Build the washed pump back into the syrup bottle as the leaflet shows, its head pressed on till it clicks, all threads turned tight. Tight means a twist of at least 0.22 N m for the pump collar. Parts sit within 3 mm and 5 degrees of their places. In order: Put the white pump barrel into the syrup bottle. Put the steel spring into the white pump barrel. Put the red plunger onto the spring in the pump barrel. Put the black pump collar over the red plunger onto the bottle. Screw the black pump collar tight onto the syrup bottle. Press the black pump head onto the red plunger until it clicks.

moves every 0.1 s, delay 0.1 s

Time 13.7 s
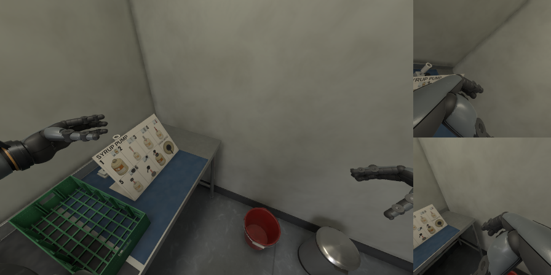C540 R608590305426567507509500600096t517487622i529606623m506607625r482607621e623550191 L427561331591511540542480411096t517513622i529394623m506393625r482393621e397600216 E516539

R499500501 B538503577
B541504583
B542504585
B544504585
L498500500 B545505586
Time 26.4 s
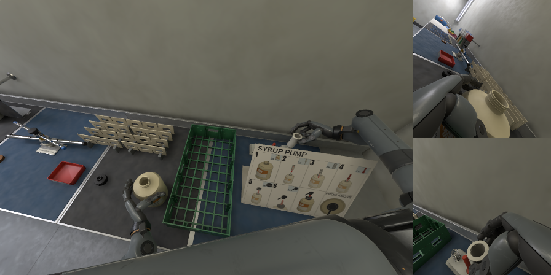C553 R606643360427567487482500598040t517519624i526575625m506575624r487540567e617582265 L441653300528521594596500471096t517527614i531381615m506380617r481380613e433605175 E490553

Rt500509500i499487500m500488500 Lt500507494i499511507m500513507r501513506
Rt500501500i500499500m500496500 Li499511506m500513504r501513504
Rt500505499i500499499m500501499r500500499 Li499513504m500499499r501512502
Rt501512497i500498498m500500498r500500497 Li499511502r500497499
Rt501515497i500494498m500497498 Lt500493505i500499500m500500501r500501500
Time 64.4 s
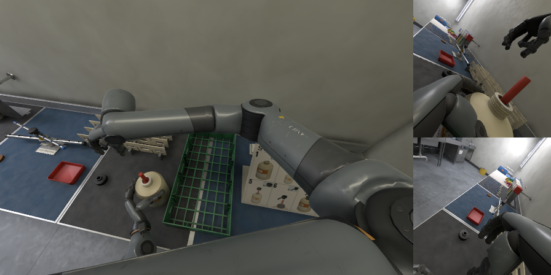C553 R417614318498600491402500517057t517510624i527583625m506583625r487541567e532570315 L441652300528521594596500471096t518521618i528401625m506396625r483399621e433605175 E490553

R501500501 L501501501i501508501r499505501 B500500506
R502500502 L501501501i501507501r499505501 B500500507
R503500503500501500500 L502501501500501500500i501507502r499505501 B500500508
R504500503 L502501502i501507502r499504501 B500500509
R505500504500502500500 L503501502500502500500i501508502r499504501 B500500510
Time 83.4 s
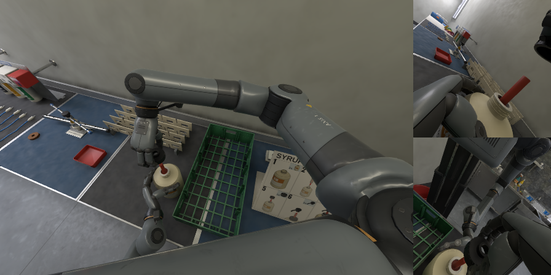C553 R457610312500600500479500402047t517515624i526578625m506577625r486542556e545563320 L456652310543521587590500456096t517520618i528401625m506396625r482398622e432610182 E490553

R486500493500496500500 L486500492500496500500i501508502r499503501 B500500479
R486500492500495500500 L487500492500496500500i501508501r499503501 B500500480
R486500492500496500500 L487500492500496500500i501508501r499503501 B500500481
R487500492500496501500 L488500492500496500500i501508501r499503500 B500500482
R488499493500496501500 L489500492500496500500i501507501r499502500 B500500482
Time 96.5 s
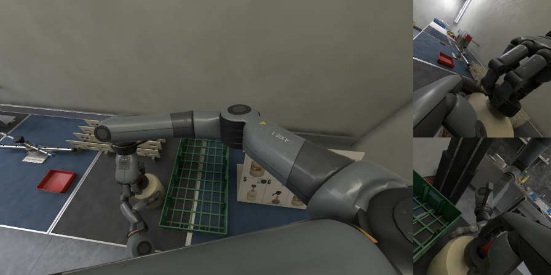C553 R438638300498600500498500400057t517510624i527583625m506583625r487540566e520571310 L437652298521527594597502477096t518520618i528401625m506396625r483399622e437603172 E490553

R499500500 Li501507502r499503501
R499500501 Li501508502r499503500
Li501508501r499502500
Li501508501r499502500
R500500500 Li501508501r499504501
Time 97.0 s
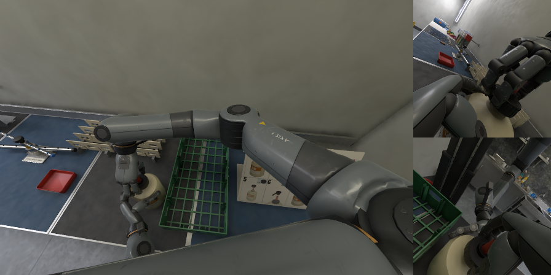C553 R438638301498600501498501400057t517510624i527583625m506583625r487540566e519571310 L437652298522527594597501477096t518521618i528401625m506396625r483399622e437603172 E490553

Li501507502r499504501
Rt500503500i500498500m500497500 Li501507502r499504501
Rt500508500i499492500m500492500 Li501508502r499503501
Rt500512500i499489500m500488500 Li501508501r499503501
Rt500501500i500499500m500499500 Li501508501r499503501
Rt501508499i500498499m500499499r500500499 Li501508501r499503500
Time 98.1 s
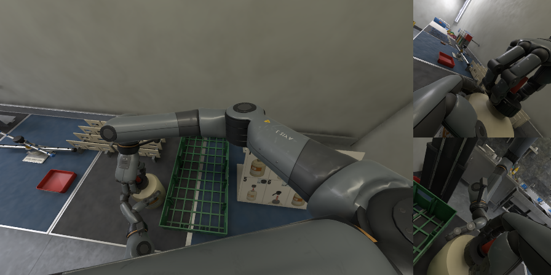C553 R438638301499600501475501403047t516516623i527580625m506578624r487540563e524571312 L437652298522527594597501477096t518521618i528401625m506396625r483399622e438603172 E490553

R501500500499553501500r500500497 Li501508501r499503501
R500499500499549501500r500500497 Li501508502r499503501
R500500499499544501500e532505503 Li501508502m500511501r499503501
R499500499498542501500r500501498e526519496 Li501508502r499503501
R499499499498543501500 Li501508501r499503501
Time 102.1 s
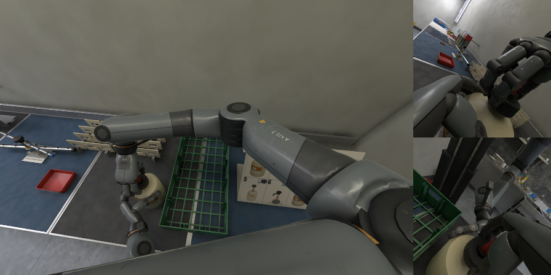C553 R438638300498600500498500400057t517510624i527583625m506583625r487540566e520569310 L437652298522527594597502477096t518520618i528401625m506396625r483399622e438603172 E490553

Li501508502r499503500
Li501508502r499503500
Rt500503500i500497500m500497500 Li501508502r499503500
Rt500509500i499491500m500491500 Li501508501r499504501
Rt500511500i499488500m500488500 Li501508501r499504501
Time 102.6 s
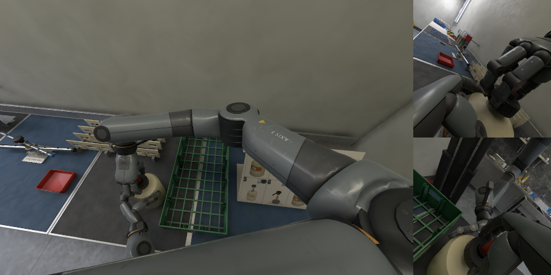C553 R438638300498600500498500400054t517511624i527582625m506581625r487540566e519569310 L437652298522527594597502477096t518520618i528401625m506396625r483399621e438603172 E490553

Rt500501500i500501500m500501500 Li501508501r499504501
Rt501509499i500498500m500499499r500500498 Li501508502r499503501
Rt502518497i500495499m500495498r500500497 Li501508502r499503501
R500500500500505500500t502521497i499491499m500491498e504497503 Li501508502r499503501
R500500500500526500500m500491498r500500497e525499512 Li501508501r499503501
R500500500499545500500t502522496i499487498m500488497r500500497 Li501508501r499503500
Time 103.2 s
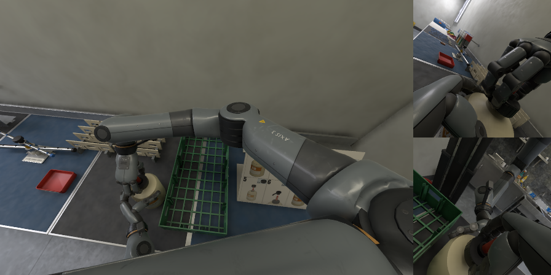C553 R438638300498600501495500400048t517515624i526579625m506579625r487540564e520569311 L437652298521527594597502477096t518520618i528401625m506396625r483399622e437603172 E490553

R501500501499552501500e550497518 Li501508501r499502500
R501500501499553501500r500500497 Li501508502r499503500
R500499500499547501500 Li501508502r499504501
R499499499499542501500e526494506 Li501508502r499504501
R499499499499540501500r500501498e524513499 Li501508501r499504501
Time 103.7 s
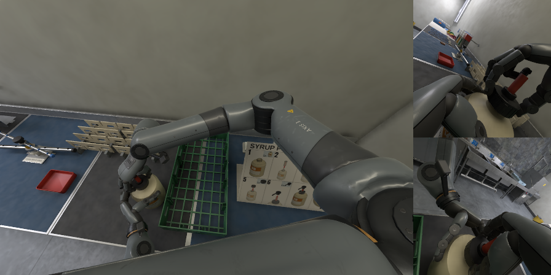C553 R438639301499600501420500440047t517515624i526578625m506578624r487540560e541566319 L437652298522527594597502477096t518520618i528401625m506396625r483398622e437603172 E490553

R500499499498541501500 Li501508501r499503501
R500499499499543501500 Li501508501r499503501
R499499499499546501500r500501499 Li501508502r499503501
R498499500499552500500 Li501508502r499503501
R498499500500555500500 Li501508502r499503500
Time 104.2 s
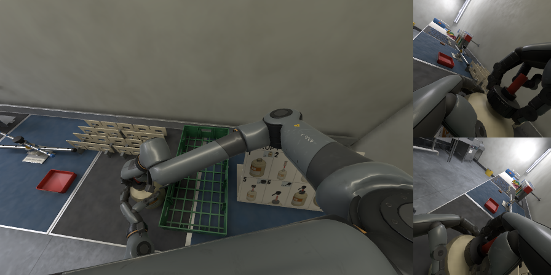C553 R438639300498600500401498513047t516515624i526578625m506578624r487541558e551581314 L437652298522527594597502477096t517520618i528401625m506396625r483398622e437603172 E490553

R499499500500558500500e473535473 Lt498492502i501508501r499503500
R499499500500558500500e463525475 Li501508501r499503500
R499499501500558500500 Li501508501r499504501
R499498500500547500500 Li501508502r499504501
R500498500500525499500e478506485 Li501508502r499504501
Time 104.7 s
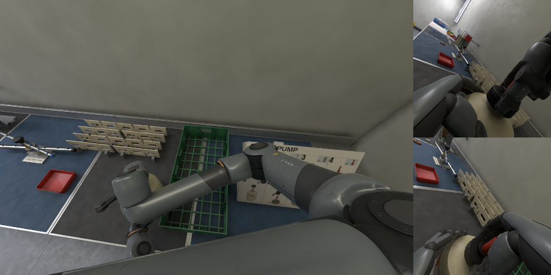C553 R438639300497600500460499592047t516515624i526578625m506578624r487542557e538599299 L437652298522527594597502477096t518520618i528401625m506396625r483398622e437603172 E490553

R500498500 Li501508502r499503501
Li501508502r499503501
Li501509501r499503501
Rt502513499i500494500m500494499 Li501509501r499503500
R499500499t500501500i500499500m500499500 Li501508501r499502500
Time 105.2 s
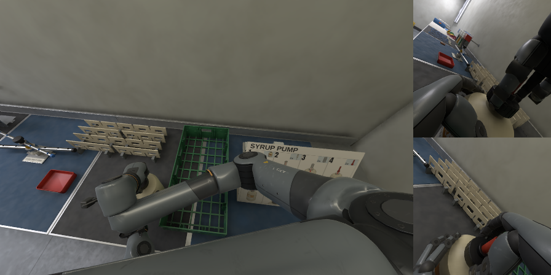C553 R438639300498600500481499598047t516515624i526578625m506578624r487542557e532601295 L437652298522527594597502477096t518520618i528401625m506396625r483399622e437603172 E490553

R500500500500490500500t500499500i500501500m500501500 Li501508502r499503500
R500501500500468500500t500499500i500502500m500502500 Li501508502r499504501
R501501501501451500500t500499500i500502500m500502500e538480531 Lt496492502i501508502r499504501
R502500501501444500500t500498500i500503500m500503500 Li501508502r499504501
R502500500500443500500t500497500i500503500m500503500 Li501508501r499503501
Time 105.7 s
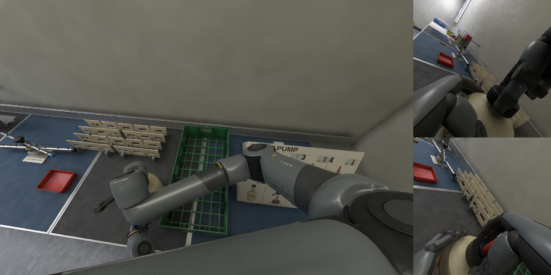C553 R437639301498600501444498583052t516512624i527580625m506580625r487542557e541596303 L437652298522527594597502477096t518520618i528401625m506396625r483399622e437603172 E490553

R501500500500443500500m500502500e524459528 Li501508501r499503501
R500500500500446500500r500499503 Li501508501r499503501
R500500501500452500500t501500500r500499505 Li501508502r499503500
R500500501500457500500t501501500r500499505 Li501508502r499503500
R500500502500461500500r500499506 Li501508502r499503500
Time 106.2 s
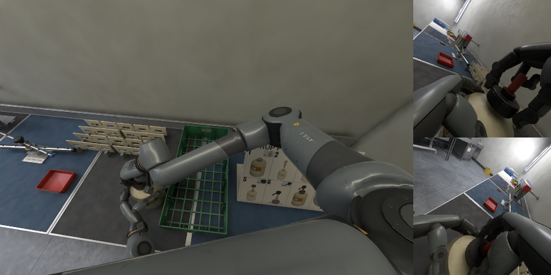C553 R438639300499600501400499498057t516509624i527583625m506583625r487541560e550575317 L437652298521527594597502477096t518520618i528401625m506396625r483399622e437603172 E490553

R500499502500464500500 Li501508501r499504501
R499499501500465500500r500500503e480492499 Li501508501r499504501
R499499500500461500500r500500502e481520492 Li501508501r499504501
R500500500500454499500 Li501508502r499503501
R501500500501447499500 Li501508502r499503501
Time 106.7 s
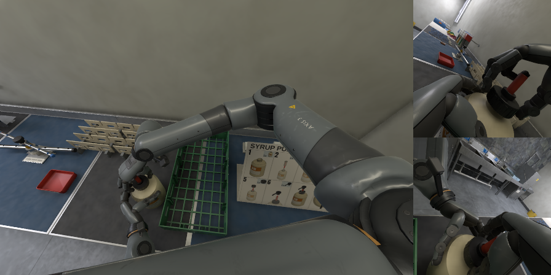C553 R438639301498600501425499434057t516510624i527583625m506583625r487540566e540565319 L437652298521527594597502477096t518520618i528401625m506396625r483399622e437603172 E490553

R499500499501444499500 Li501508502r499503501
R499500498500452499500 Li501508501r499503501
R500499498500474499500 Li501508501r499503500
Lt497492502i501508501r499503500
R502500502501499500500 Li501508502r499503500
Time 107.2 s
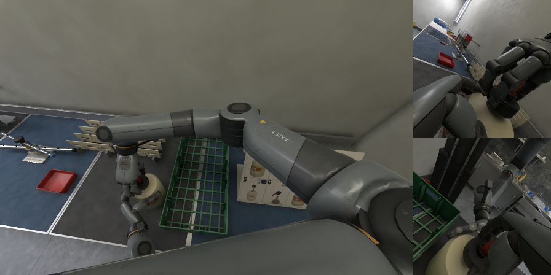C553 R438639300498600500497500400057t516510624i527583625m506583625r487540567e520569310 L437652298522527594597501477096t518520618i528401625m506396625r483399622e438603172 E490553

Li501508502r499504501
Li501508502r499504501
Rt500504500i500496500m500496500 Li501508501r499504501
Rt500509500i499491500m500490500 Li501508501r499503501
Rt500511500i499489500m500489500 Li501508501r499503501
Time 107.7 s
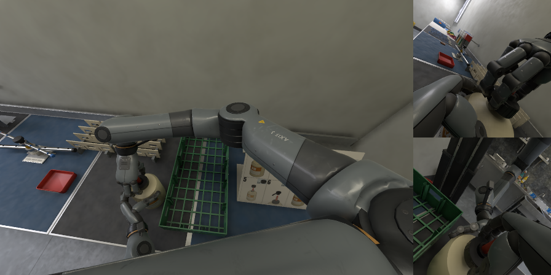C553 R438639300498600501498500400055t516511624i527582625m506582625r487540567e519569310 L437652298522527594597502477096t518520618i528401625m506396625r483399622e437603172 E490553

Rt501501500i500499500m500501500 Li501508502r499503501
Rt501509499i500497499m500499499r500500498 Li501508502r499503501
Rt502518497i500493498m500495497r500500497 Li501508502r499503500
R500500500500509500500t502521496i499490498m500491497 Li501508501r499503500
R500500500499530500500t502522496i499487498m500489497r500500497e529500514 Li501508501r499503500
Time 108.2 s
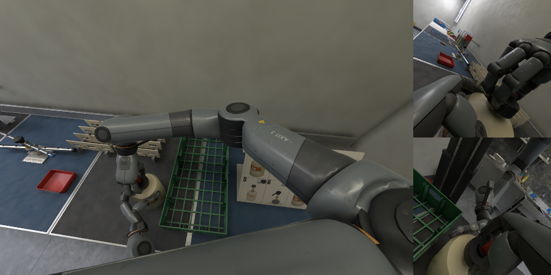C553 R438639301498600501498501400047t516515624i526579625m506578624r487540565e519569310 L437652298521527594597502477096t518520618i528401625m506396625r483399622e437603172 E490553

R501500500499547500500m500489498r500500497 Li501508501r499504501
R501500500499553500500i499487498r500500497e548493518 Li501508502r499504501
R501500500499552501500r500500497 Li501508502r499504501
R500500500499546501500 Li501508502r499504501
R500500499499541501500r500501497e527497505 Li501508501r499503501
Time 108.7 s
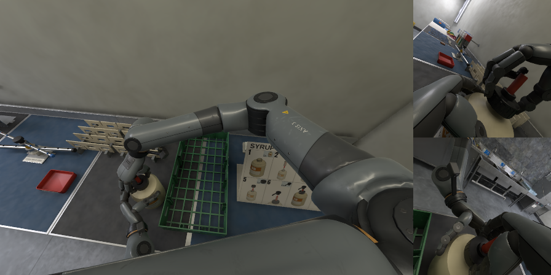C553 R437639301499600501429500430046t516516624i526579624m506577624r487540561e538566318 L436652298522527594597502477096t518520618i528401625m506396625r483399622e437603172 E490553

R500500499499539501500e525518498 Li501508501r499503501
R500499498499540501500 Li501508501r499503501
R500499498499542501500r500501499 Li501508502r499503500
R499500499499546501500 Li501508502r499503500
R498499499499551501500 Li501508502r499503500
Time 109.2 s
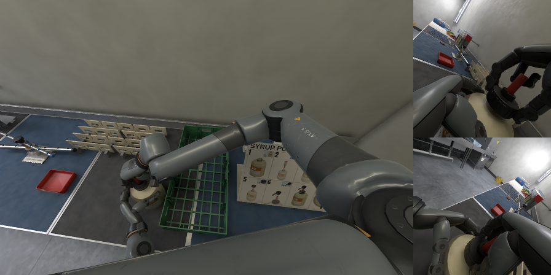C553 R438639300499600500400499498046t515516624i526579624m506577624r487541558e550576316 L437652298522527594597502477096t517520618i528401625m506396625r483399622e437603172 E490553

R498499499499555501500 Li501508501r499504501
R498499500500557500500e472534474 Li501508501r499504501
R499499500500558500500e462524475 Li501508501r499504501
R499499500500558500500 Li501508502r499504501
R499498500500544500500 Li501508502r499504501
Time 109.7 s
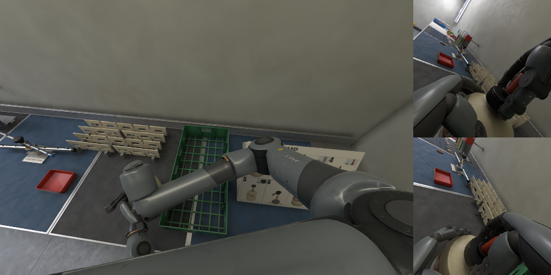C553 R438639300498600500444499583046t515515624i526578625m506577624r487542557e541596303 L437652298521527594597502477096t517520618i528401625m506396625r483399622e437603172 E490553

R500498499500523499500 Li501508502r499503501
Li501508501r499503501
Li501508501r499503501
Rt505522496r500501499 Li501508501r499503500
Li501508502r499503500
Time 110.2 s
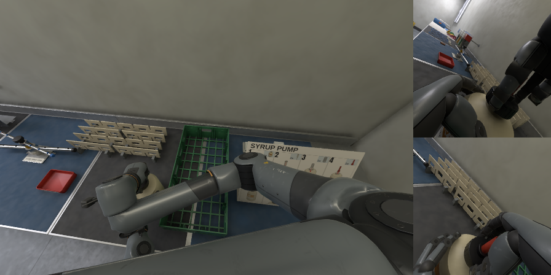C553 R438639300498600500481500598046t515515624i526578625m506577624r487542557e532601295 L437652298521527594597502477096t517520618i528401625m506396625r483398622e437603172 E490553

Rt503517497i499491499m500492498 Li501508502r499503500
R499499500t500506500i500497500m500497500 Li501508502r499504501
R499500500500496500500t499500500i500501500m500501500r500499501e503496505 Li501508502r499504501
R500501500500477500500t499499500i500501500m500502500e518490518 Li501508501r499504501
R500501500501456500500t500499500i500502500m500502500 Li501509501r499503501
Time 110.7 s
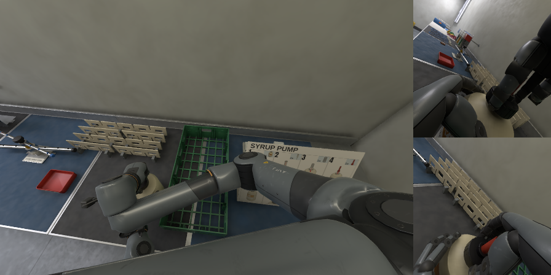C553 R438639301498600500479499598048t516513624i526579625m506577625r486543556e533600296 L437652298521527594597502477096t518520618i528401625m506396625r483399622e437603172 E490553

R501500501501446500500t500498500i500502500m500502500e540475531 Li501508501r499503501
R501500500500444500500t500496500i500504500m500504500 Li501508502r499503501
R501500500500443500500i500502500e529462528 Lt498492502i501508502r499503501
R501501500500444500500m500502500r500500501 Li501508502r499503501
R500500501500449500500t501500500r500499505 Li501508501r499503500
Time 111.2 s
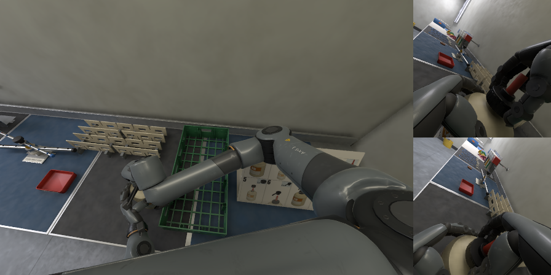C553 R437640300499600501409499542057t515510624i527583625m506583625r487542557e549587311 L437652298521527594597502477096t517520618i528401625m506396625r483398622e437603172 E490553

R500499501500455501500r500498506 Li501508501r499502500
R500499502500460500500t501501500r500499506 Li501508501r499502500
R500500503500463500500r500500505 Li501508502r499504501
R499500502500465500500r500500503 Li501508502r499504501
R499500500500463499500r500500502e482510495 Li501508502r499504501
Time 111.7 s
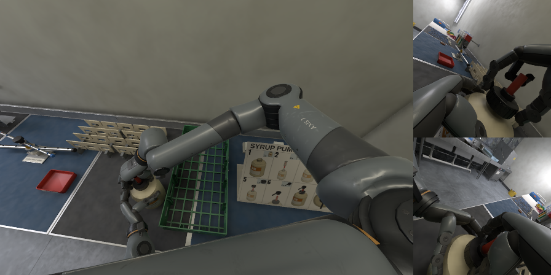C553 R438640301498600501408499462057t516510624i527583625m506583625r487540565e544562320 L437652298521527594597502477096t518520618i528401625m506396625r483398622e437603172 E490553

R500499500501457499500 Li501508502r499503501
R501500499500449499500 Li501508501r499503501
R500499499500445499500 Li501508501r499503500
R500500498500446499500 Li501508501r499503500
R500500499500464499500 Li501508502r499503500
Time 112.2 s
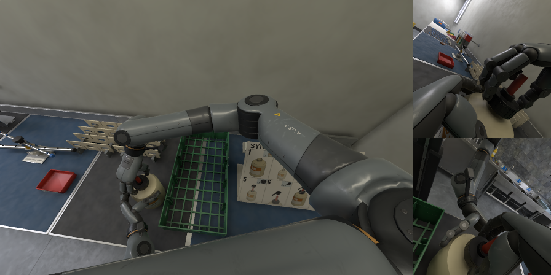C553 R437639300498600501466500406057t516510624i527583625m506583625r487540566e528568314 L437652298521527594597502477096t518520618i528401625m506396625r483399622e437603172 E490553

R500500500501485499500 Li501508502r499504501
R502500501501497500500 Li501508502r499504501
R502500501 Li501508501r499504501
Li501508501r499503501
Rt500502500i500498500m500498500 Li501508501r499503501
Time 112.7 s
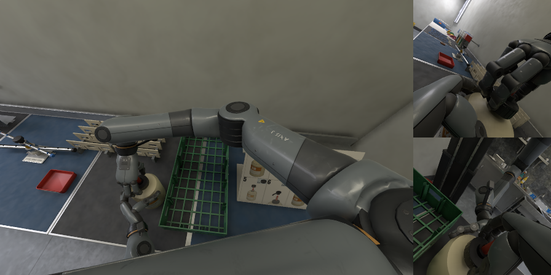C553 R438639300497600500498500400057t516510624i527583625m506583625r487540566e519569310 L437652298521527594597502477096t518520618i528401625m506396625r483399622e437603172 E490553

Rt500507500i499492500m500492500 Li501508502r499503501
Rt500511500i499488500m500488500 Li501508502r499503501
Rt500511500i499493500m500493500 Li501508502r499503500
Rt501506499i500498499m500500499r500500499 Li501508501r499503500
Rt502515498i500495499m500497498r500500497 Li501508501r499503500
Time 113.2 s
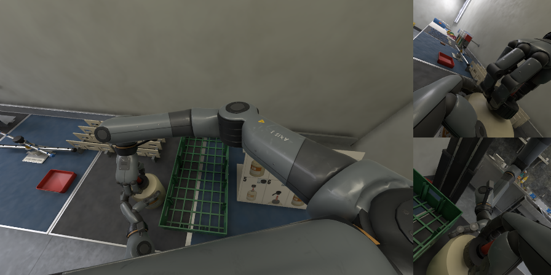C553 R438639300498600500498500400048t516513624i526578625m506576625r487540566e519569310 L437652298521527594597502477096t518520618i528401625m506396625r483399622e437603172 E490553

R500500501500503500500t502521496i499490498m500493497 Li501508501r499504501
R500500500500521500500m500492498r500500497e520498511 Li501508502r499504501
R500500500500542500500t502521496i499486498m500489498r500500497 Li501508502r499504501
R501500501499552500500 Li501508502r499503501
R502500501499553501500r500500497 Li501508501r499503501
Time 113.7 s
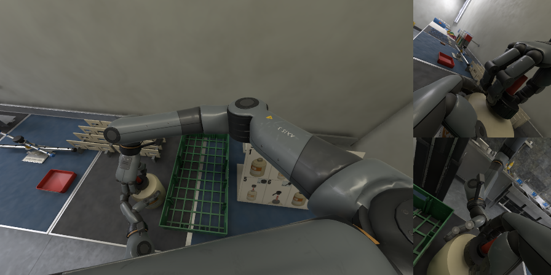C553 R438639301498600501468501405047t516515624i526579625m506577624r487540562e528568314 L437652298522527594597502477096t518520618i528401625m506396625r483399622e438603172 E490553

R501500500499548501500r500500497e535484512 Li501508501r499503501
R500500499499542501500 Li501508501r499503500
R499500499499538501500t503521496r500501498e523504502 Li501508502r499503500
R500500499499538501500e524529495 Li501508502r499503500
R501500499499540501500 Li501508502r499504501
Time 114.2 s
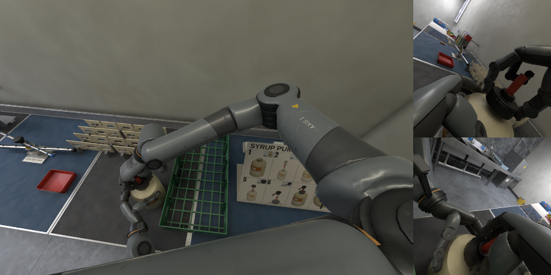C553 R438640301499600501408499462046t516515623i526578625m506577625r487541559e545564320 L437652298522527594597502477096t518520618i528401625m506396625r483399621e437603172 E490553

R500500499499543501500r500501499 Li501508501r499504501
R499500499500549500500 Li501508501r499504501
R498499499500554500500 Li501508501r499503501
R498499499500557500500e479541472 Li501507502r499503501
R499499500500557500500e467527476 Li501507502r499503501
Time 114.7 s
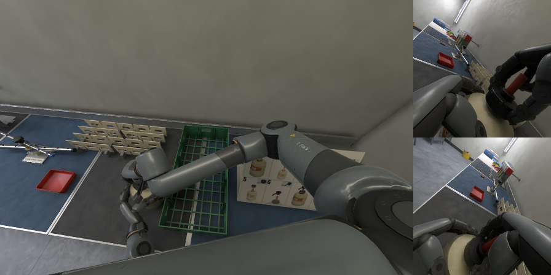C553 R438639300499600500410499543046t515515623i526578625m506577625r487542557e549588310 L437652298522527594597502477096t518520618i528401625m506396625r483399622e437603172 E490553

R499499500500557500500 Li501508502r499503501
R499499500500554500500e458520470 Li501508501r499503500
R499498499500534500500 Li501508501r499503500
R499498498501513499500t505522496i499488498r500501499 Li501508501r499503500
Li501508502r499504501
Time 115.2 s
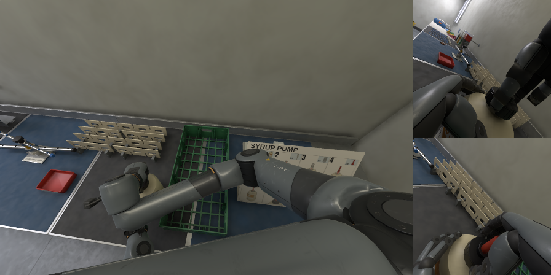C553 R438640301497600500479500598046t515515623i526578625m506576624r487542557e533600297 L437652298521527594597502477096t518520618i528401625m506396625r483399622e437603172 E490553

Li501508502r499504501
R500498500500500500500t503517498i499491499m500493498 Li501508502r499504501
R499499500t501506500i500497500m500497500 Li501508502r499503501
R499500499500496500500t500499500i500501500m500501500 Li501508501r499503501
R499501499500477500500t500499500i500501500 Li501508501r499503501
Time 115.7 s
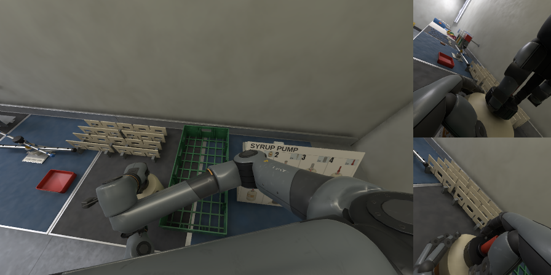C553 R438640301498600501481499598047t516514624i526578625m506577624r486543556e532600296 L437652298521527594597502477096t518520618i528401625m506396625r483399622e437603172 E490553

R499501500501455499500t500499500i500502500m500502500e533482527 Li501508501r499503500
R501501501501445499500t500498500i500502500m500502500 Li501508502r499502500
R501500501500443500500t500497500i500503500m500504500e536468530 Li501508502r499503500
R501500500500443500500t500496500 Li501508502r499504501
R500499500501444500500t500498500m500503500r500499502e515454527 Li501508501r499504501
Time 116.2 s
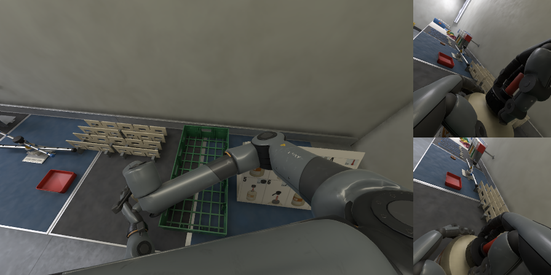C553 R437640300499600500419499559054t516511624i527582625m506581625r486543556e546590308 L437652298521527594597502477096t518520618i528401625m506396625r483399621e437603172 E490553

R500499500501450500500t501500500r500498506 Li501508501r499504501
R500499502500458500500r500497506 Li501508501r499503501
R500500502500462500500t501501500r500498507 Li501508502r499503501
R499500503500464500500r500499505 Li501508502r499503501
R499500502500466500500t500501500 Li501508502r499503500
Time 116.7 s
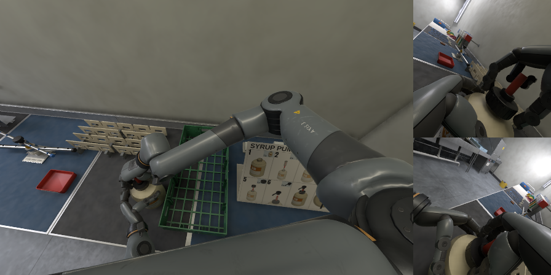C553 R438640300498600501403499476057t517509624i527583625m506583625r487540563e546565319 L437652298521527594597502477096t518520618i528401625m506396625r483399622e437603172 E490553

R499499500501467500500e483504497 Li501508501r499503500
R499499500501461499500r500500501e482527491 Li501508501r499503500
R500500500501452499500 Li501508501r499504501
R500500499500446499500 Li501508502r499504501
R499500499500444499500 Li501508502r499504501
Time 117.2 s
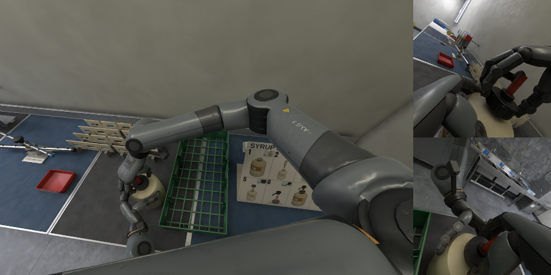C553 R437640301498600501443500418057t517510624i527583625m506583625r487540566e534567317 L437652298521527594597502477096t518520618i528401625m506396625r483399621e437603172 E490553

R499500499500458499500 Li501508502r499503501
R500499499501480499500 Li501508501r499503501
Li501508501r499503501
Li501508501r499503500
Li501508502r499503500
